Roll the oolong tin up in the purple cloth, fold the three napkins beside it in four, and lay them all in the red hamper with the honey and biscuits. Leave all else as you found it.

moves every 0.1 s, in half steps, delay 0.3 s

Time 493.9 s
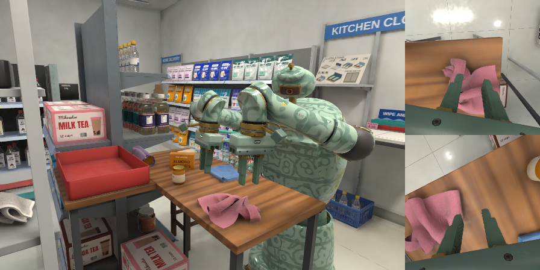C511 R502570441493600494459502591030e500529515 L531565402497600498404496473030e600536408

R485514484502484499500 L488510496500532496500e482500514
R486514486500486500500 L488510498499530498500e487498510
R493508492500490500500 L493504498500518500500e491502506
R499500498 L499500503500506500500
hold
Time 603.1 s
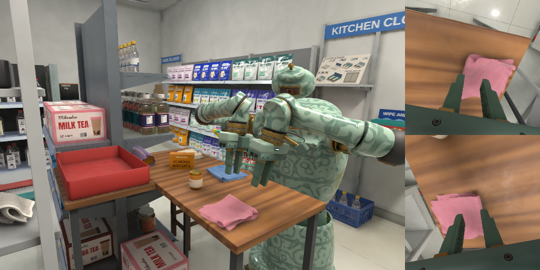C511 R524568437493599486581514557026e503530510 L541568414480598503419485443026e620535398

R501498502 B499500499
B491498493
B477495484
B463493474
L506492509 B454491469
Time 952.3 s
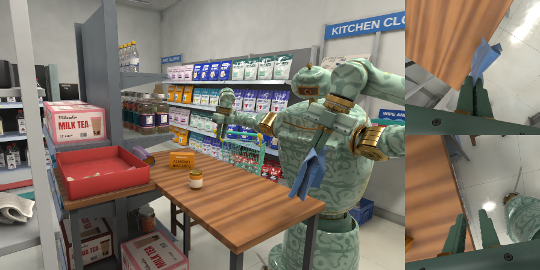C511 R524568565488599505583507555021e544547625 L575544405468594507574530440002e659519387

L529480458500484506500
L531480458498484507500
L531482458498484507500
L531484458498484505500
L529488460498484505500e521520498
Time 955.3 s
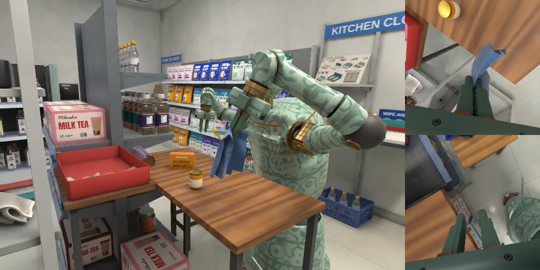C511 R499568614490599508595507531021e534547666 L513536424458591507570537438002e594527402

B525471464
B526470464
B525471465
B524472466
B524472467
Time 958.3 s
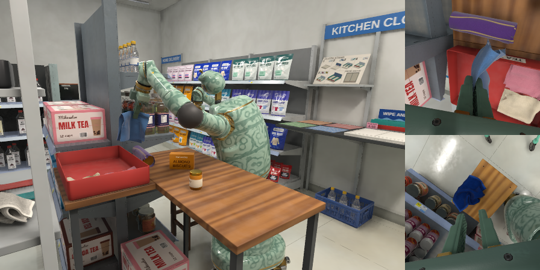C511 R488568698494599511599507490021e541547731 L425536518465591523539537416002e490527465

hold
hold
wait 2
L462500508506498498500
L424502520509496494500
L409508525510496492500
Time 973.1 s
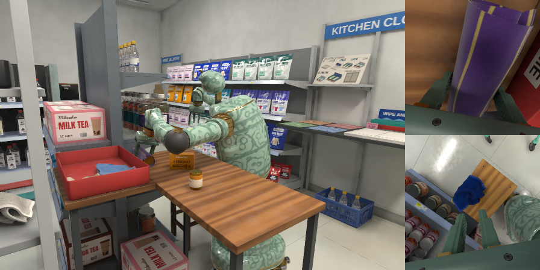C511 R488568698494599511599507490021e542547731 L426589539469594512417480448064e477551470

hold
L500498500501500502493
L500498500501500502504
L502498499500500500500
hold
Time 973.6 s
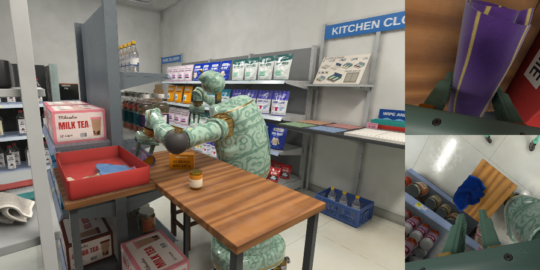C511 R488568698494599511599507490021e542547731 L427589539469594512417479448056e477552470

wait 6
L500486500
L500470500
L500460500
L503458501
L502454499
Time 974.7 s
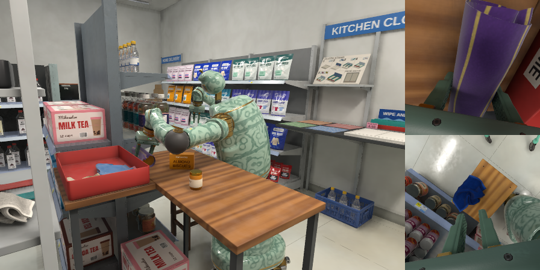C511 R488568698494599511599507490021e542547731 L426587539469594512417480448056e477550470

L499450496
L496446495
L494442496
L491436495
L491438493
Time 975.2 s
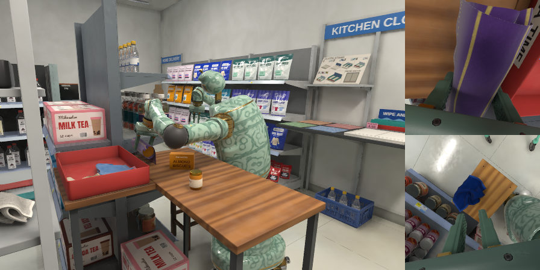C511 R488568698494599511599507490021e542547731 L426577539469594512417480448056e476546471

L496460495
hold
hold
hold
hold
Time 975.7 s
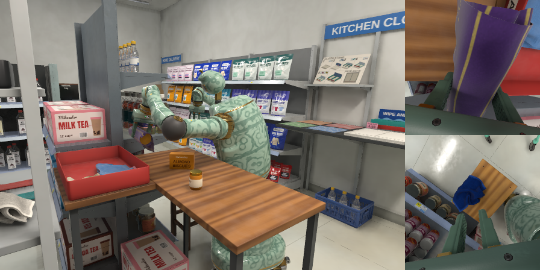C511 R488568698494599511599507490021e542547731 L424562538469594512417480448056e474539473

hold
hold
hold
hold
hold
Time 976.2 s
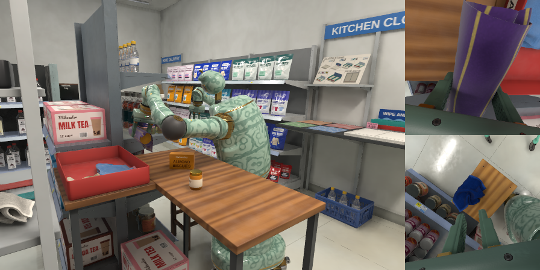C511 R488568698494599511599507490021e542547731 L424562538469594512417480448056e474539473

hold
hold
hold
hold
hold
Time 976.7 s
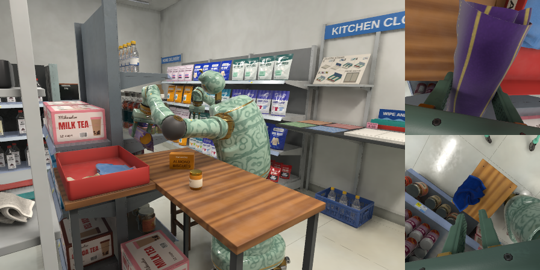C511 R488568698494599511599507490021e542547731 L424563538469594512417480448056e474539473

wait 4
L477494481499500503500
L454490465498498505500
L444492458498496505500
L444492458496496506500
L446494457496496506500
L446494457496496506500
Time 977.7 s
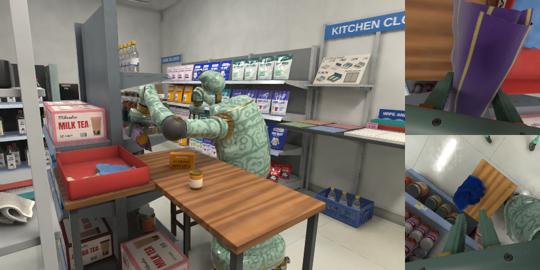C511 R488568698494599511599507490021e542547731 L418562533467594511418478447056e474540473

L444496458496498506500
L444496458496498506500
L444496458498496507500
L444496458498496507500
L444496456495496509500
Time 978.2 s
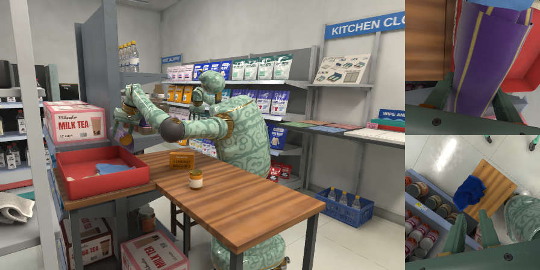C511 R488568698494599511599507490021e542547731 L403561521464593507420473446056e471542475

L441498455493498509500
L438500452495498509500
L435502450495496509500
L438504453493496509500
L444506456494498511500
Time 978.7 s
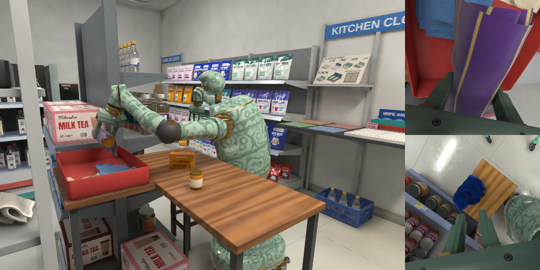C511 R488568698494599511599507490021e542547731 L389561511459591503423467445056e468544478

L450508462494498511500e488502513
L459508467495498509500
L467508477495498509500
L473514481
L476518484498500505500
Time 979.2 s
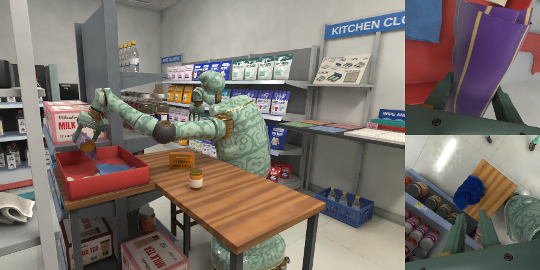C511 R488568698494599511599507490021e542547731 L373563499453588498427459445056e463545483

L481520486
L487524490497500503500
L491526493497500503500
L496516495
hold
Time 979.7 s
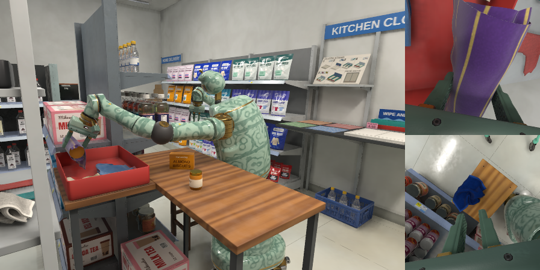C511 R488568698494599511599507490021e541547731 L365569493449586495429455446056e460547486

hold
hold
hold
hold
hold
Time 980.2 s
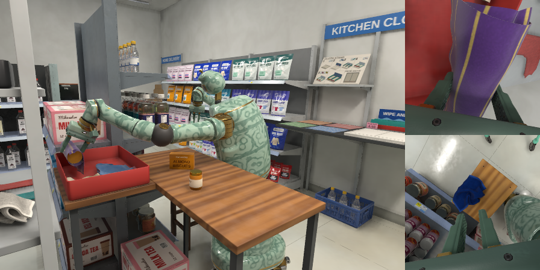C511 R488568698494599511599507490021e541547731 L364572493448585494430453446056e460549486

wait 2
L497506497
L491514495
L491516495
L495514498
L500514500
L503514501
L505512502
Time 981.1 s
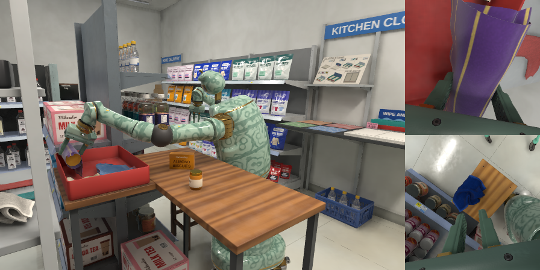C511 R488568698494599511599507490021e541547731 L362575492448585494430453446056e460549487

L509510505
L509512507
L510514504502500499500
L511514506
L511512506503500497500
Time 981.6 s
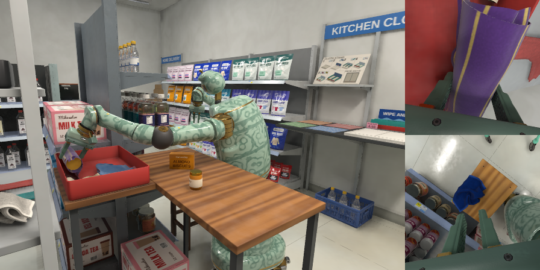C511 R488568698494599511599507490021e541547731 L363579492448585494430453446056e461552485

L511510506502500495500
L511510506504500494500
L509508507504500494500
L509506505505500496500
hold
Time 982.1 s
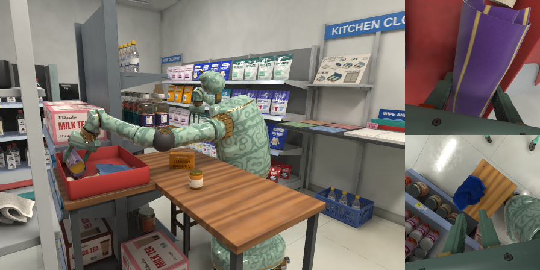C511 R488568698494599511599507490021e541547731 L365583494450587496429456445056e462554484

hold
hold
L503502501502500495500
L505504502505500491500
L506504504507500491500
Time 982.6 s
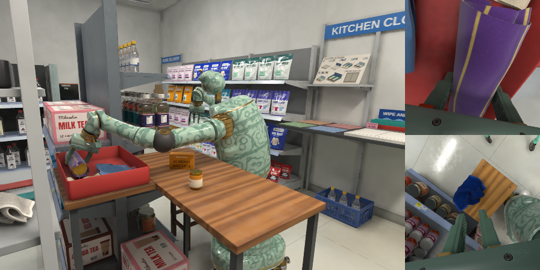C511 R488568698494599511599507490021e541547731 L366585495452588498428460444056e462554484

L505504502507500491500
L503504501507500491500
L501504502508500488500
L500502500508500488500
L499500498508500488500
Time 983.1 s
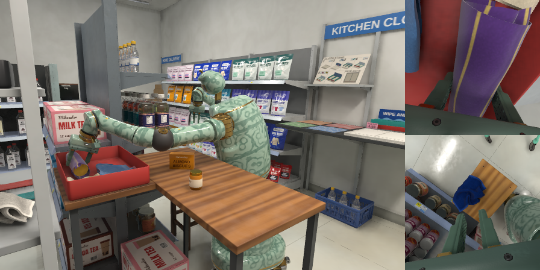C511 R488568698494599511599507490021e541547731 L367586495459591502425467442056e460553486

L501500497508500488500
L500498500508500488500
L500498500
hold
hold
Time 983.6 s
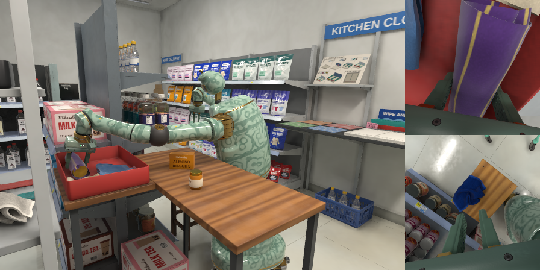C511 R488568698494599511599507490021e541547731 L367588495469595510422481440056e455550494

hold
hold
hold
hold
L502498499500500500516
hold
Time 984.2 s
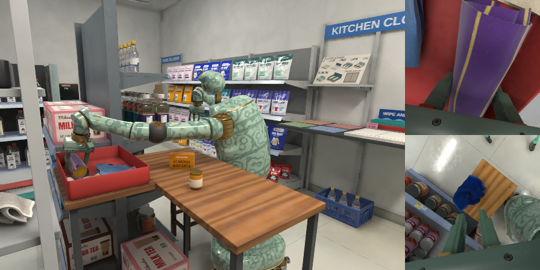C511 R488568698494599511599507490021e541547731 L367588495472595511422484440056e453548498

hold
hold
hold
L504492499
L506482498
L509470496
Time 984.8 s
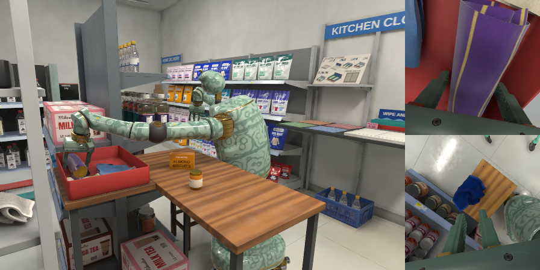C511 R488568698494599511599507490021e541547731 L367588495472595511422484440072e453548498

L511460496
L513454495
L517454495
L523454497497500503500
L530454499495500509500
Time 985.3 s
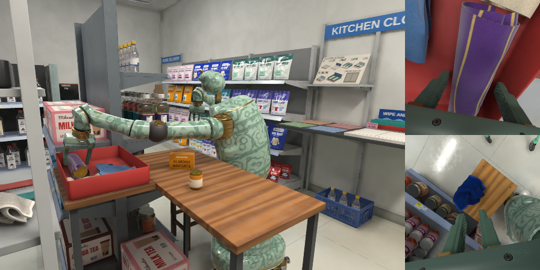C511 R488568698494599511599507490021e541547731 L368582495472595511422484440072e454546496

L540452499495500509500e540498443
L546454501495500509500
L531470503
hold
L501500502
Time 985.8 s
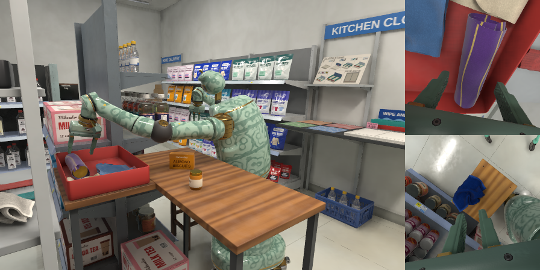C511 R488568698494599511599507490021e541547731 L375570494467594508423478440072e460545486

hold
L510498498
L546498490499500498500
L585500481
L605498478499500498500
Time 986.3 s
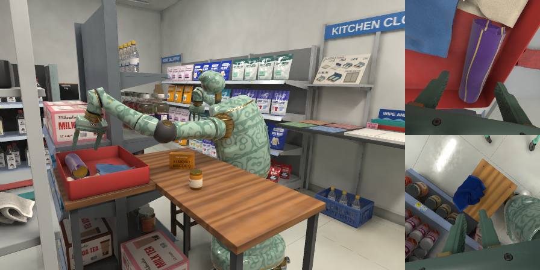C511 R488568698494599511599507490021e542547731 L379566494465594507423476441072e464545482

L610498478499500496503
L608498479
L608498479500500496500
L608498479500500494500
L607500477
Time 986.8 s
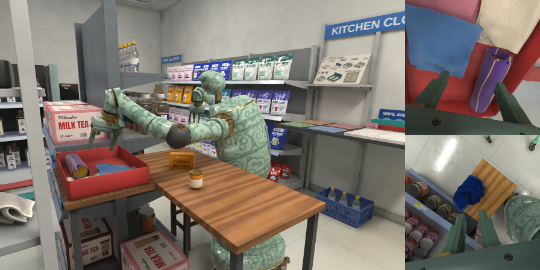C511 R488568698494599511599507490021e542547731 L402566489466594505423475441075e485546465

L607500477500500496500
L607498477500500494500
L608500474500500494500
L607504471502500493500e603498494
L608506468503502490500e601502501
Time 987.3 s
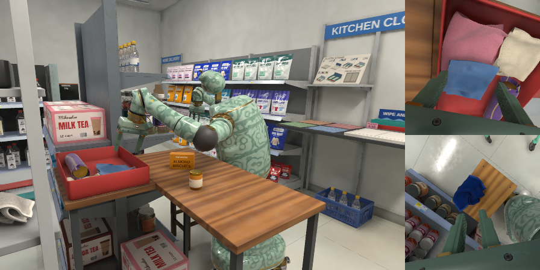C511 R488568698494599511599507490021e542547731 L430565483468595504423477441075e511544456

L606508469503502490500e604502508
L606506469501500491500e603502515
L608506468501500491500e604504523
L606506469501500491500e598506530
L606506469503500490500e594506536
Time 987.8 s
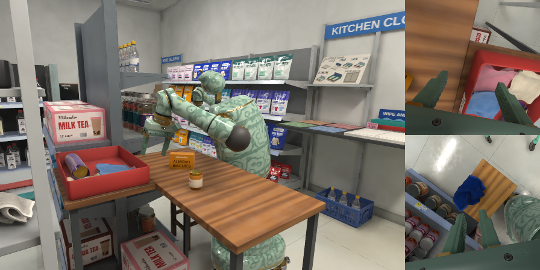C511 R488568698494599511599507490021e541547731 L458567475474596504421481441075e540545457

L593508469506502487500e576500534
L583510469509502484500e559492530
L574512470509502484500e546480529
L569510473509500484500e544468530
L545506484506500489500e528472521
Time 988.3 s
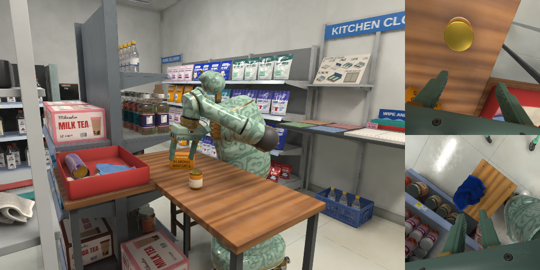C511 R488568698494599511599507490021e541548731 L485569466482598507420490441075e562546465

hold
L502500499
hold
L500500500500500500497
L496514500
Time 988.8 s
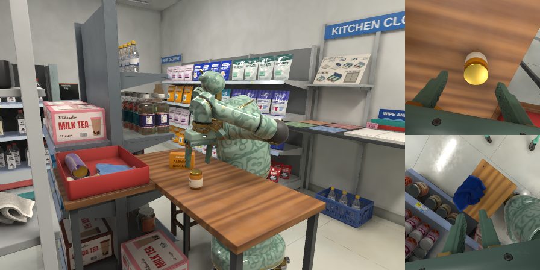C511 R488568698494599511599507490021e541548731 L496571462491599512419500441075e568541469

L491528499
L492534501
L492532501498500501495
L496532501
L500534500500500500497e497528499
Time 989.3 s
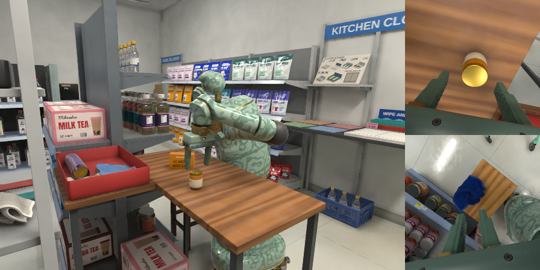C511 R488568698494599511599507490021e541547731 L495574461492599512419500441072e567543469

L500534500e500530500
L500530500e498526501
L501524502
L503516501
L502508499
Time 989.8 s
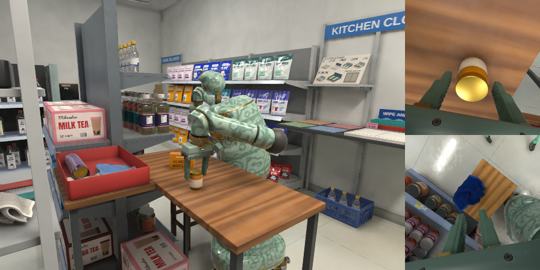C511 R488568698494599511599507490021e541548731 L494584462492599512419500441064e567551468

L500500500500500500497
L500498500
L502500499500500500492
L502500499
L500500500500500500493
